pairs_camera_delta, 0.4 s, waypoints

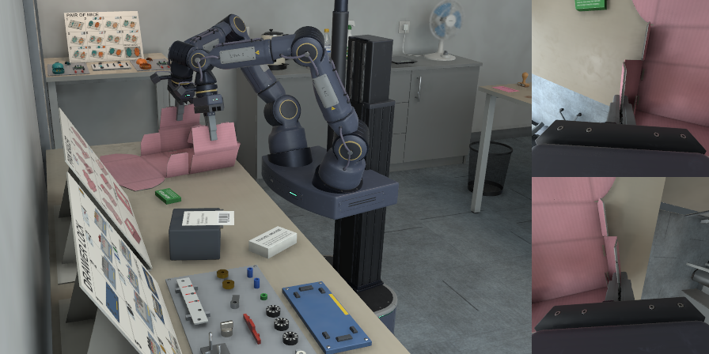R -288 -201 2054, -14 82 56, -48 -55 68, 2. L -159 -120 1845, 13 98 13, -49 -5 87, 2. Base. Camera 659, 1 -93 -35

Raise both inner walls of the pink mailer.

R: position x=-6 y=-1 z=+12 rotation rx=-4.5 ry=+0.9 rz=-2.6 grip=-2 | L: position x=+6 y=+9 z=-8 rotation rx=+5.0 ry=-0.9 rz=+2.5 grip=-2 | base forward=+0 left=+0 turn_left=+0.0
